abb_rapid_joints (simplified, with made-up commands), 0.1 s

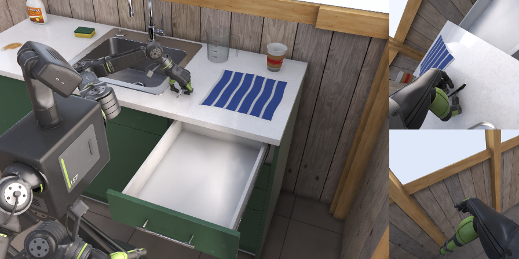R joints 37 65 -3 134 -126 79 -76, 469 -269 1099, 58 62 -54, 76 -65 6, 96, tips 15 -12 123, 21 106 124, 4 106 125, -13 107 122, -28 104 102. L joints 105 142 -88 111 93 -67 -37, 142 626 907, -1 22 -97, -100 0 1, 11, tips 17 -28 107, 17 -66 107, 7 -44 74, -10 -40 66, -21 -39 60. Torso joints 334. Camera 708 -634 1832, -29 72 -63, 93 38 1
T_ROB_R: MoveAbsJ [37.0,64.6,-3.3,134.3,-126.2,78.9,-76.2], v10, fine, tool0;
T_ROB_R: g_MoveTo 96.0;
T_ROB_R: Set_thumb [14.9,-12.0,123.1];
T_ROB_R: Set_index [21.1,105.6,124.2];
T_ROB_R: Set_middle [3.9,106.3,125.3];
T_ROB_R: Set_ring [-12.5,106.7,121.6];
T_ROB_R: Set_little [-28.2,104.4,102.2];
T_ROB_L: MoveAbsJ [104.5,142.1,-88.1,111.3,93.3,-67.1,-37.0], v10, fine, tool0;
T_ROB_L: g_MoveTo 11.5;
T_ROB_L: Set_thumb [17.1,-28.2,106.6];
T_ROB_L: Set_index [17.4,-65.6,107.5];
T_ROB_L: Set_middle [6.5,-43.7,74.4];
T_ROB_L: Set_ring [-9.6,-40.1,66.2];
T_ROB_L: Set_little [-21.3,-39.0,59.7];
Set_torso [333.7];

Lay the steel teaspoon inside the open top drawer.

T_ROB_L: MoveAbsJ [104.6,142.0,-88.3,111.3,93.1,-67.0,-37.0], v10, fine, tool0;
T_ROB_L: g_MoveTo 5.2;
T_ROB_L: Set_thumb [17.1,-33.2,106.6];
T_ROB_L: Set_index [17.4,-61.6,108.5];
T_ROB_L: Set_middle [6.6,-43.7,74.7];
T_ROB_L: Set_ring [-9.6,-40.2,66.3];
T_ROB_L: Set_little [-21.2,-39.0,59.7];
